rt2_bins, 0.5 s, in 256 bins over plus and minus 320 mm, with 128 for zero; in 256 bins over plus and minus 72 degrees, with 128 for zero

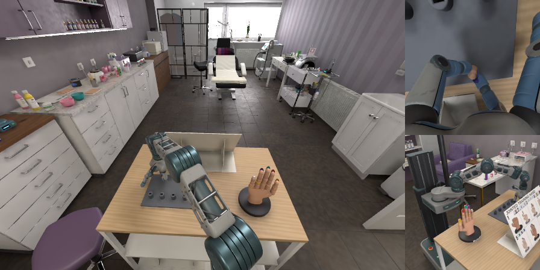R 565 459 37, 0 0 -100, 79 62 0, 11, tips 0 -15 155, 115 0 145, 0 15 156, -116 0 145. Base. Camera 27 174 752, 80 9 -59, 11 -99 0

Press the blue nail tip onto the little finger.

0 122 91 163 127 128 107 255 128 128 128 124 128 130 128 128 128 132 128 131 128 128 128
